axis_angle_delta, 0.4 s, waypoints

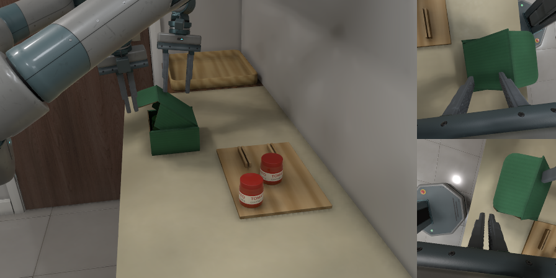R 453 122 989, 9 5 -99, 97 -22 8, 9. L 624 195 984, -20 -16 -97, -94 31 14, 58. Base. Camera 144 -930 1455, 41 78 -47, 88 -47 -2

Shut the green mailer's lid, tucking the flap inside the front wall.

right position: 0.5 6.8 -2.5; rotation: -0.54 0.02 -0.84 7.7; gripper: 0.0
left position: 0.0 0.0 -0.1; rotation: -0.45 -0.47 -0.76 0.5; gripper: 5.8
base: 0.0 0.1 0.0
